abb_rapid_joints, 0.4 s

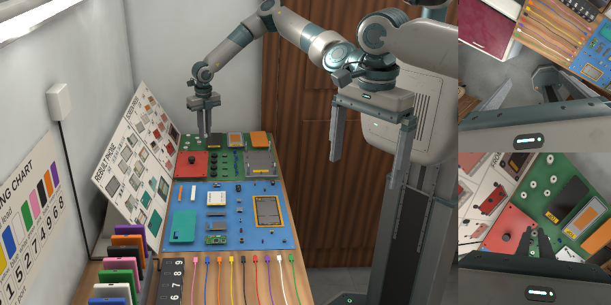R joints 46 111 -83 98 -79 54 -98, 247 -761 97, 0 -1 -100, -99 12 0, 19. L joints 116 37 -88 112 -64 98 -103, 499 153 426, 0 0 -100, 0 -100 0, 128. Torso joints 802. Base. Camera 1152 577 843, -54 -70 -46, -79 62 -2
T_ROB_R: MoveAbsJ [46.3,110.5,-83.4,98.1,-79.4,53.6,-97.8], vmax, fine, tool0;
T_ROB_R: g_MoveTo 18.8;
T_ROB_L: MoveAbsJ [115.7,37.1,-87.6,112.1,-64.1,98.4,-102.6], vmax, fine, tool0;
T_ROB_L: g_MoveTo 128.0;
Set_torso [802.4];
Set_base [0.0,0.0,0.0];

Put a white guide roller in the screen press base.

T_ROB_R: MoveAbsJ [44.6,116.0,-84.9,119.3,-90.8,49.0,-78.5], vmax, fine, tool0;
T_ROB_R: g_MoveTo 0.2;
T_ROB_L: MoveAbsJ [115.6,37.0,-87.7,112.1,-64.2,98.3,-102.5], vmax, fine, tool0;
Set_base [0.0,-0.1,0.0];
